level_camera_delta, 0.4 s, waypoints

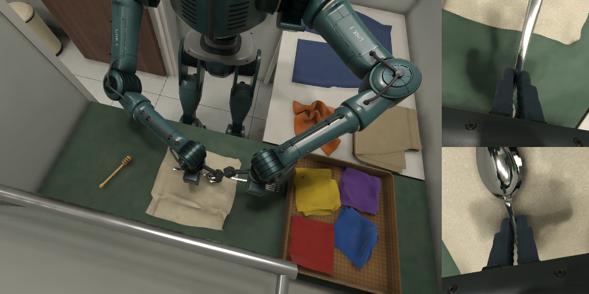R -54 729 173, 0 100 -1, -22 -1 -98, 6. L 131 657 130, 1 100 1, 23 -1 97, 7. Base. Camera 1530, 4 93 36, 100 -5 0

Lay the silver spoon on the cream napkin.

R500503500500502500494 L500500500500500500493 B500500500
